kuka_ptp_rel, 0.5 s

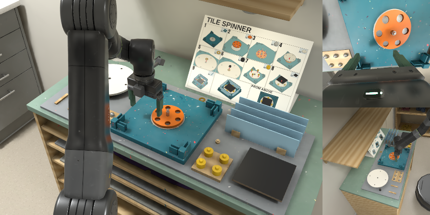R joints -27 41 85 0 55 27, 541 175 99, -1 0 -100, 1 -100 0, 99. Torso joints 494. Base. Camera -212 -373 888, 64 41 -65, 53 -85 -1

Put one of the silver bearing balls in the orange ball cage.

PTP_REL {A1 -12.81, A2 1.76, A3 -3.34, A4 -0.32, A5 1.73, A6 13.00}
GRIP(32.2)
